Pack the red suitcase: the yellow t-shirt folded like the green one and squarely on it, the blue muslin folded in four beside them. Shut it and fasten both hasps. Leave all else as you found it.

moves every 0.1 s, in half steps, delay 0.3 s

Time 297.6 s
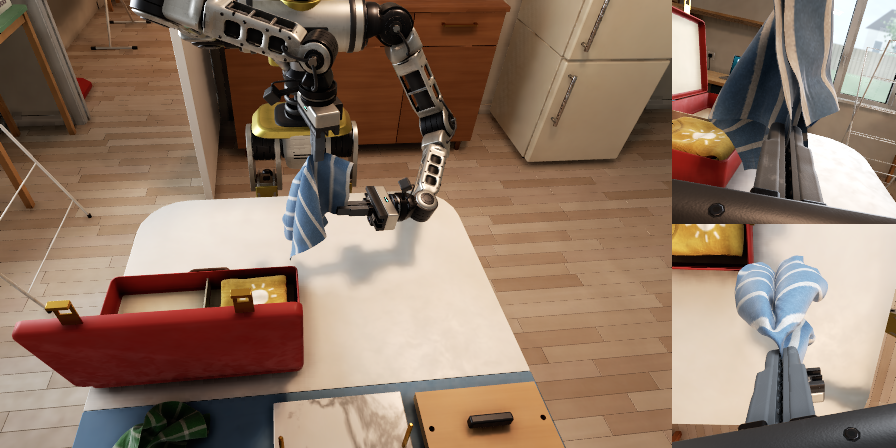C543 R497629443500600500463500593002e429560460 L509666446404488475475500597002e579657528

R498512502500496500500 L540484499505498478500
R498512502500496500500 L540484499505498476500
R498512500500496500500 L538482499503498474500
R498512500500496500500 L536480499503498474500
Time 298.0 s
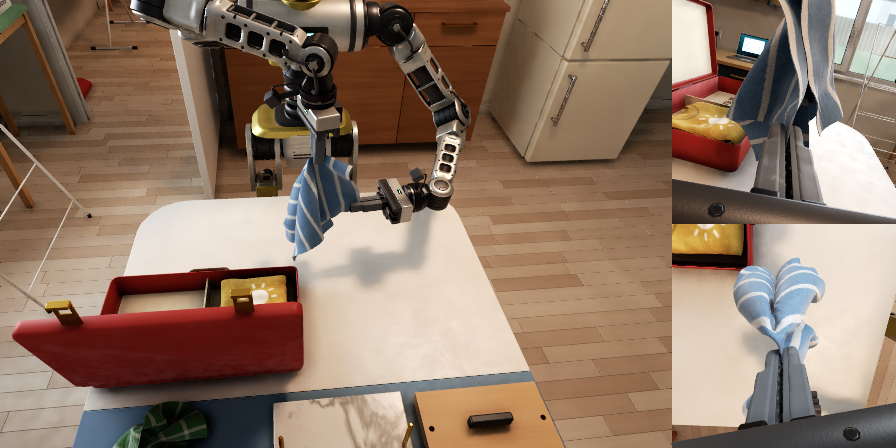C543 R497632443500600500460500592002e429561459 L518663446404504473473502596002e589649529

R498512502500494500500 L532480499505500474500
R498512502500494500500 L528480497505500472500
R498514502500496500500 L524480497503498472500
R498512502500496500500 L522480499503498474500
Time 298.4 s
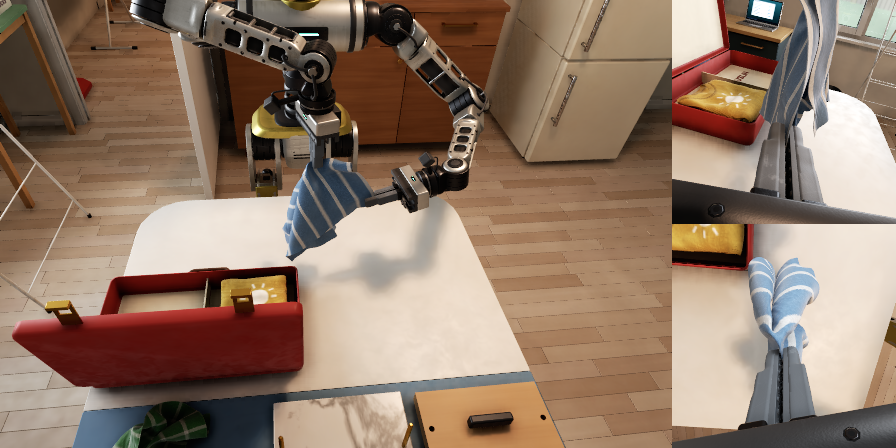C543 R497634444500600500457500590002e428562458 L526658446407523473473504596002e598639529

R498510502500496500500 L518482499503500478500
R498510500500496500500 L516482497503500480500
R498510500 L510484498503500480500
R500508500500498500500 L508486498503498484500
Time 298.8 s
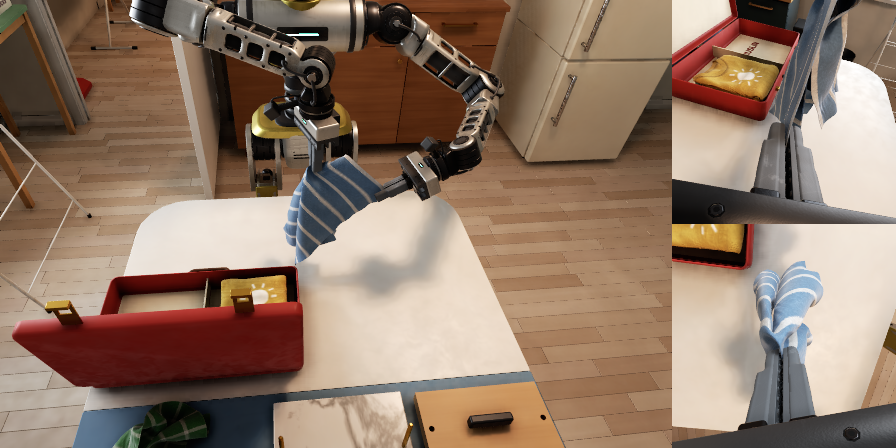C543 R496637444500600500454500589002e428563458 L531654445414543473473508596002e604629528

R500504502 L504492500500498492500
L502498500500500496500
hold
hold
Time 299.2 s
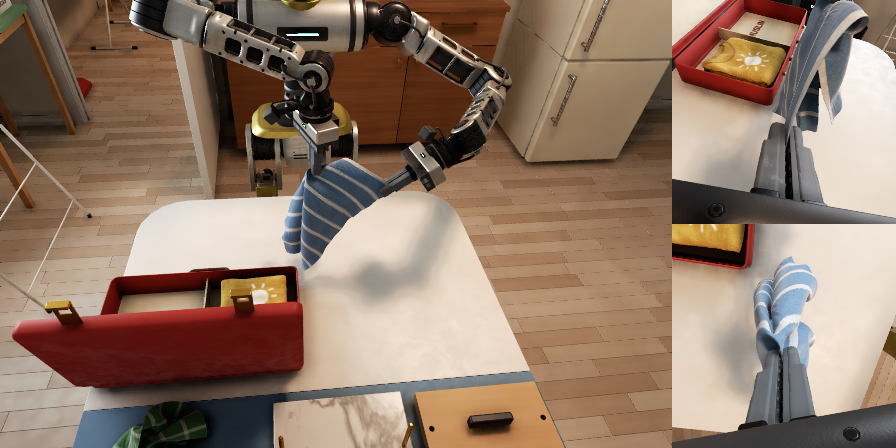C543 R496639444500600500452500588002e428564457 L532651445419551472473509596002e606625526

hold
R496498500500496500513 L504494498496502494500
R492496500500494500528 L506488496494504486500e506480488
R488494500500494500500 L506484496493504480500e508478488
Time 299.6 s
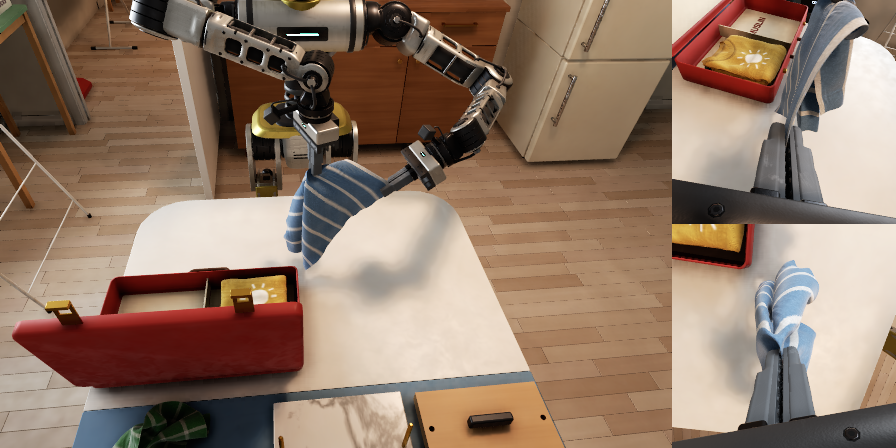C543 R496639444500600500452500588002e428564457 L533651445419552473473509596002e606625526

R486492500500494502504 L508484496491504480500
R484492501496490502500 L510482496491504478500
R482492501492486500503 L508480496491504476500
R476492501490484500500 L508480494491506476500
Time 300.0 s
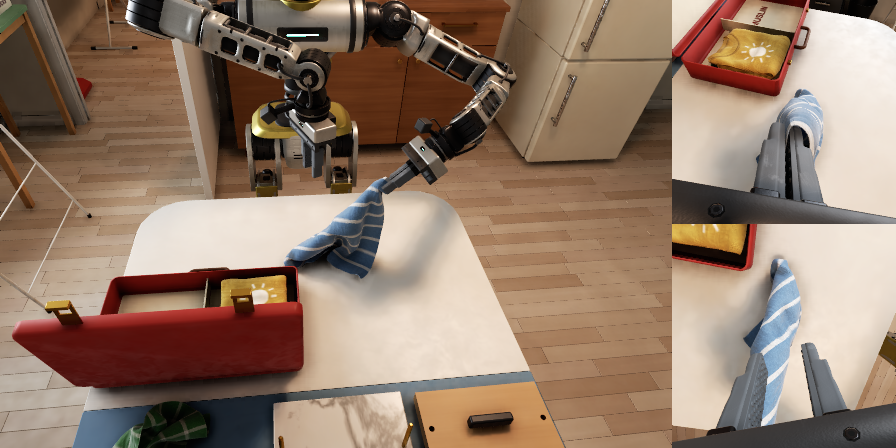C543 R494637444500600500448500586034e426564458 L534648444426561472478518596002e607621524

R470492503490484500504 L508480494491506476500
R468494503490484502500e470482511 L508478492489506474500
R464492503490482502504e468482513 L508476492489506472500
R462492503490482502500 L508476492489506472500
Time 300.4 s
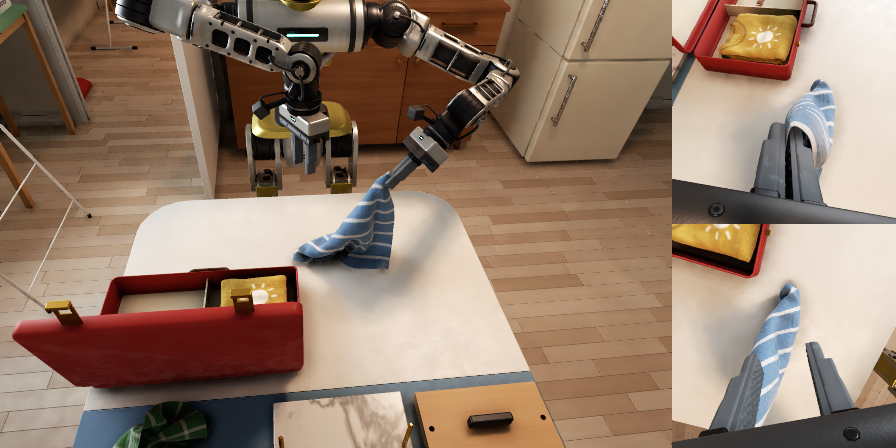C543 R489636445500600493439506579041e420562459 L536644443437571470486528595002e607618520

R462494503490482502504 L508474492489506472500
R466496503490480502500 L508474492487506470500
R468496501490480502500 L506474492487506470500
R470498499488480502500 L504472492487506468500
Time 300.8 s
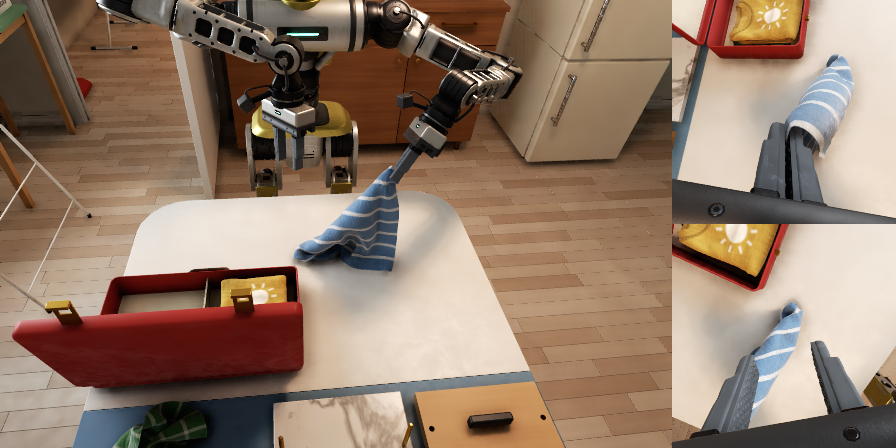C543 R481634445500599485429511569049e412559462 L538638441452581466497538593002e606615515

R474502497486482504500 L504470490487508468500
R476506497486482506500 L504470490487508468500
R478508497484482507500 L504472490487508468500
R478510497484482507500 L502470488487512468500
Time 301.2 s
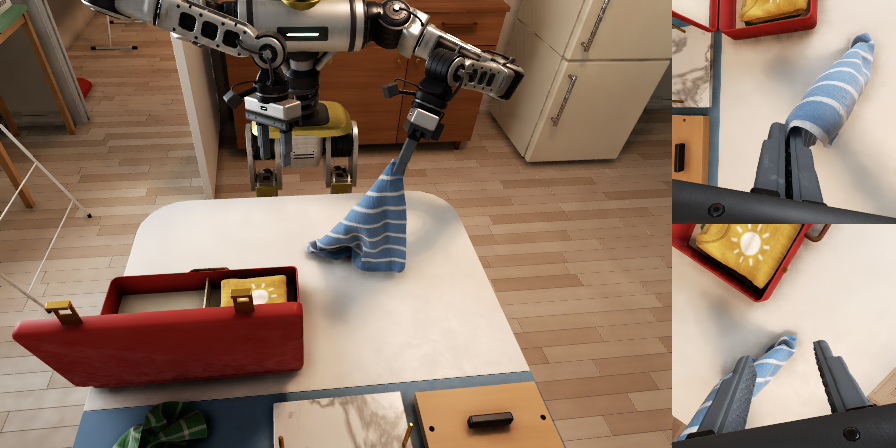C543 R474634445502597476419516556049e405558465 L539632439470586459512546588002e604613507

R478514497484482505500 L500468488487518470500
R478518497484482505500 L500468488485520471500
R480520497484480507500e492500506 L500468486485520471500
R482520497484480507500e494500504 L502466486485520471500
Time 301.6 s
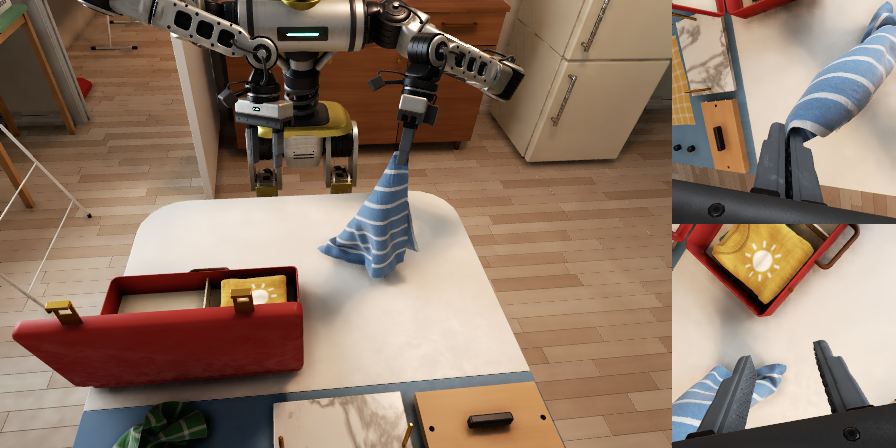C543 R469637444502593463410518541049e402558466 L540625436489587451534549580002e601609500

R484520497484482505500 L502466486485520471500
R486522500486482506500 L502466486485520473500
R488522500486482508500 L500468488487520474500
R492522500484482505500 L500470488487520472500
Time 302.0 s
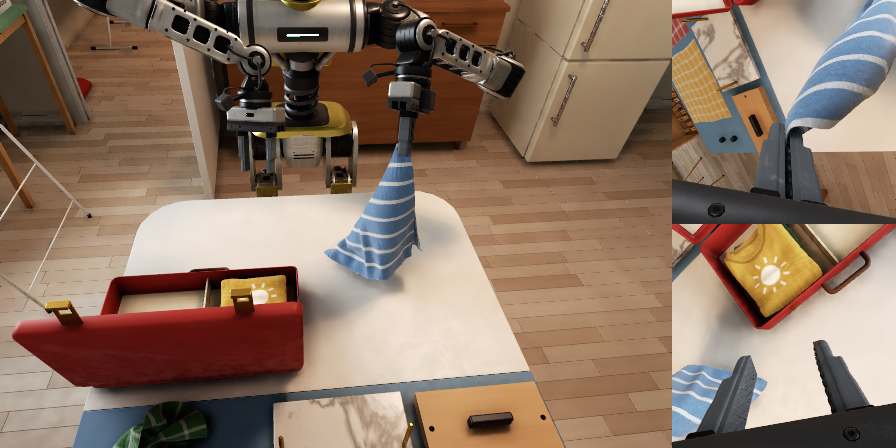C543 R465641444503588453405517527049e400559467 L540618434498583444554548569002e598605495

R496522500484482505500 L500470490485518471500
R498520500484486507500e511524482 L502470492485518473500
R502518500484488509500e513532478 L502472492487518476500
R504518500484488509500e519532479 L500474492487518476500
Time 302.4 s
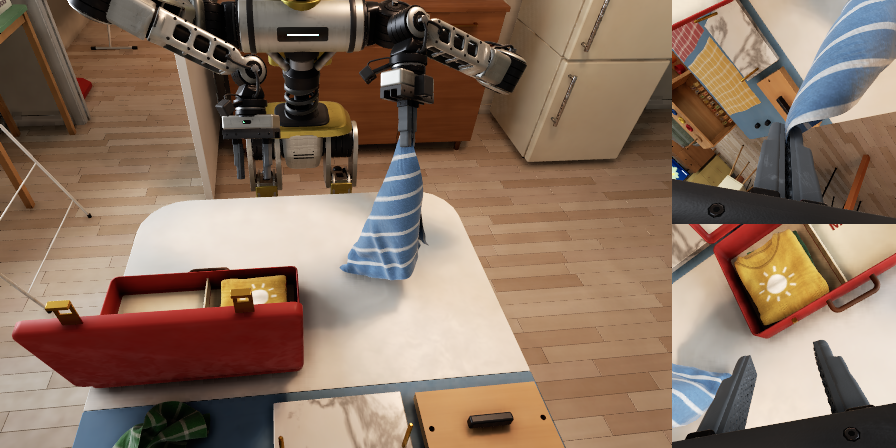C543 R463646444506583444402515511049e400562465 L540611431506576435573541555002e597601493

R502520502484488509500e519534477 L498474494487518476500
R502520502484490509500e519542477 L498476496487516476500
R504520502484490507500e521540479 L498478494489516478500
R508520502484490507500e521540479 L496478494489516478500
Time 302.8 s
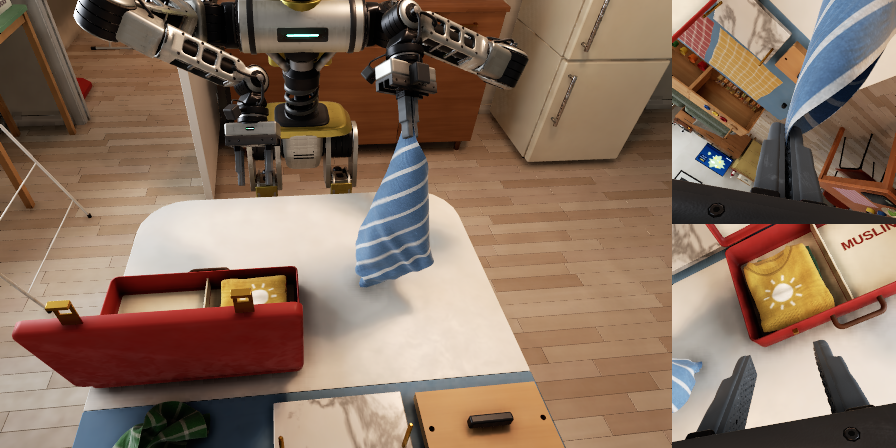C543 R464650444506576435400509501049e403569460 L540605430510567427586531540002e597597492

R508518504486490508500e521544483 L496478496489514478500
R506520504486490510500e523538483 L496482496491514480500
R506518502486492508500 L496482496491514482500
R510518502488492508500 L496484498491514482500
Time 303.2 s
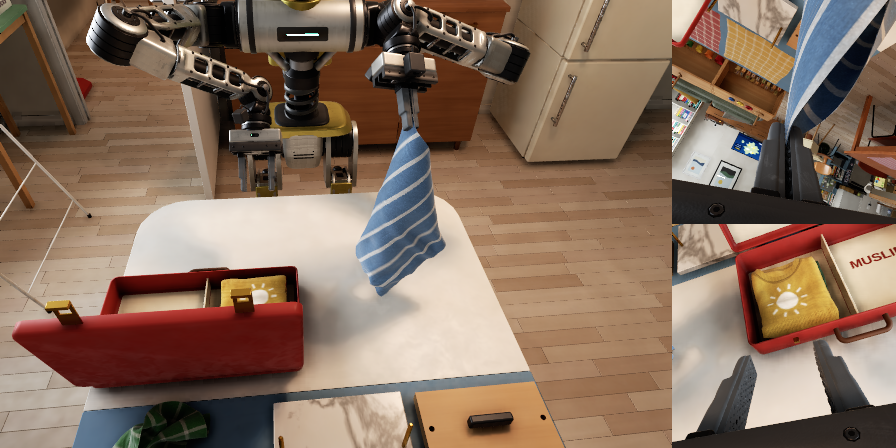C543 R465654445507568427400502492049e408578456 L540601429512558420594518528002e597595492

R510516502488492508500 L496484498491512484500
R510516502490492506500 L496484498491512484500
R508514504492494504500 L496488498492510486500
R506508502494496504500 L498492500496506492500
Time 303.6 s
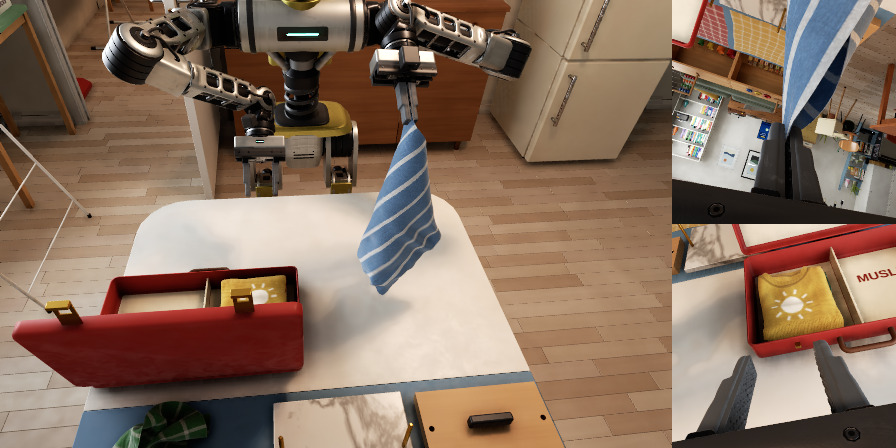C543 R467658445508560421401495486049e415584453 L539597428511551415598506517002e598594493

hold
R500500500500500500500 L500500500
hold
hold
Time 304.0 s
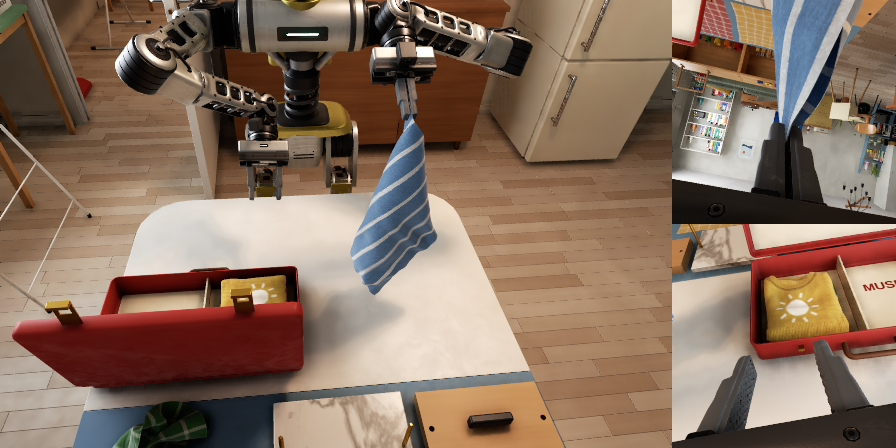C543 R468660446510557418402492483049e418587452 L538595428510547413599500512002e598593494

hold
hold
hold
hold
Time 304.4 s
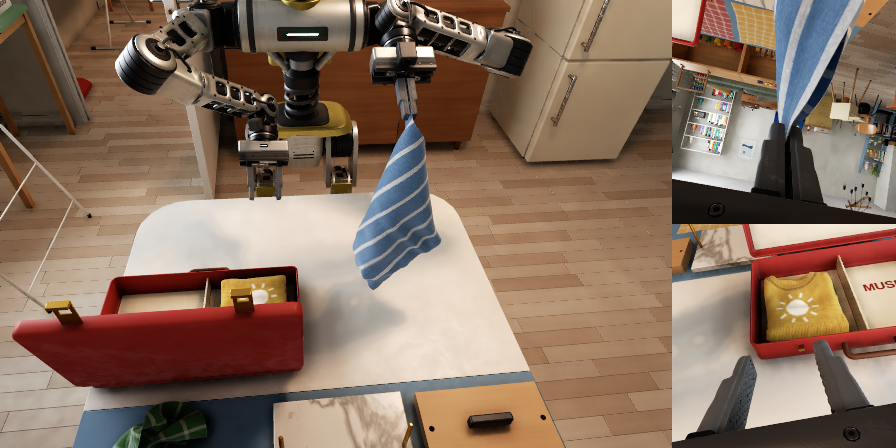C543 R468660446510557419402492483049e418587452 L538595428510547413599500512002e598593494

hold
hold
hold
hold
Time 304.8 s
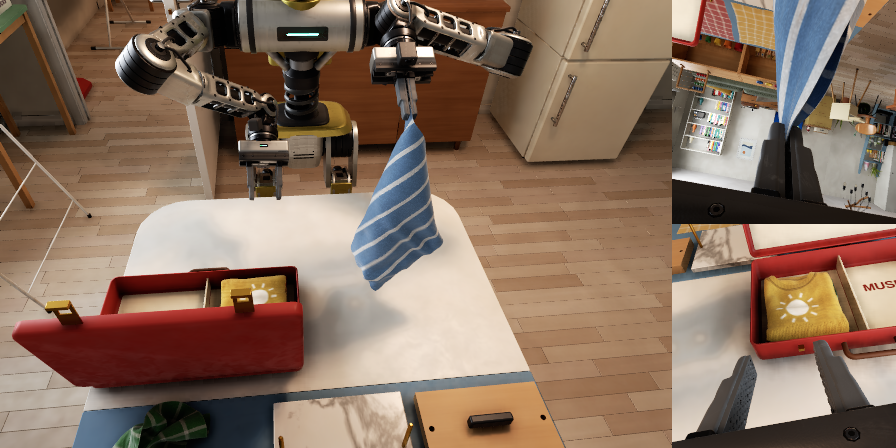C543 R468660446510557419402492483049e418587452 L538595428510547413599500512002e598593494

hold
hold
hold
hold
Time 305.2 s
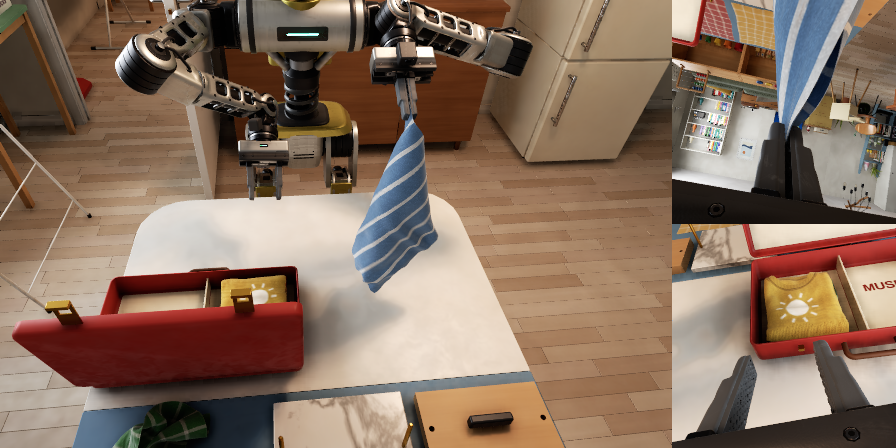C543 R468660446510557419402492483049e418587452 L538595428510547413599500512002e598593494

hold
hold
hold
hold
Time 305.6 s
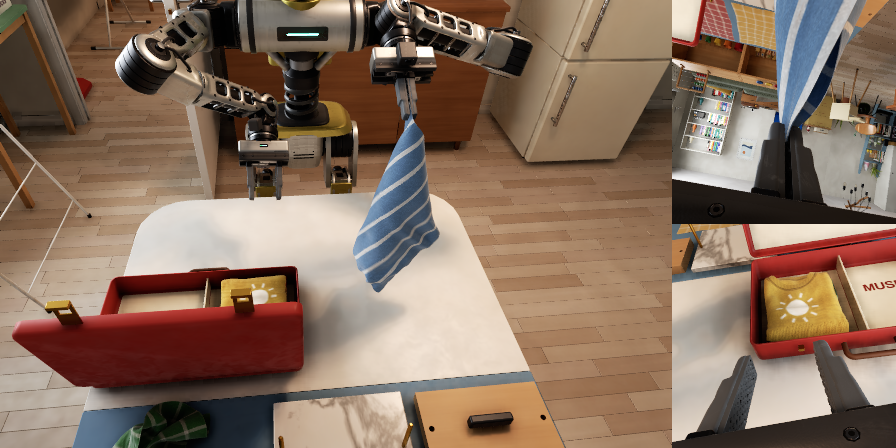C543 R468660446510557419402492483049e418587452 L538595428510547413599500512002e598593494

hold
hold
hold
hold
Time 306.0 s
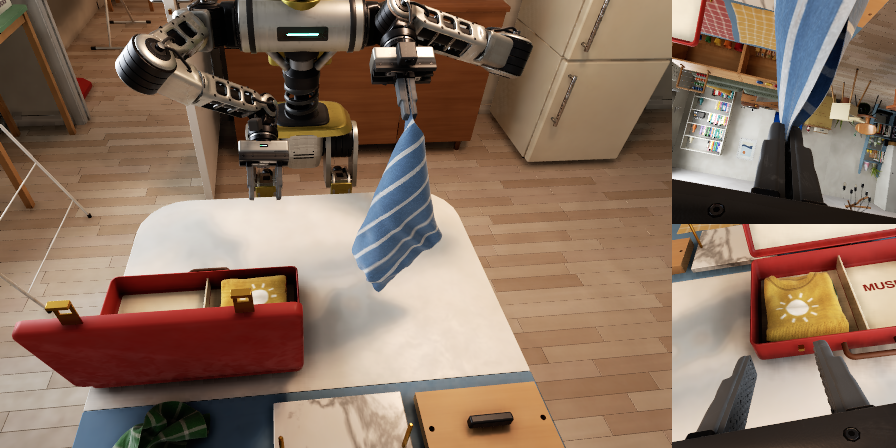C543 R468660446510557419402492483049e418587452 L538595428510547413599500512002e598593494

hold
hold
hold
hold
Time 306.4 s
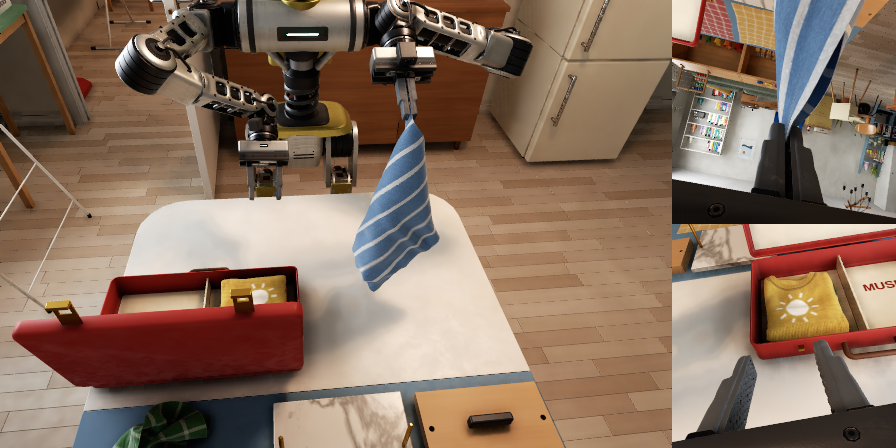C543 R468660446510557419402492483049e418587452 L538595428510547413599500512002e598593494

hold
hold
hold
hold
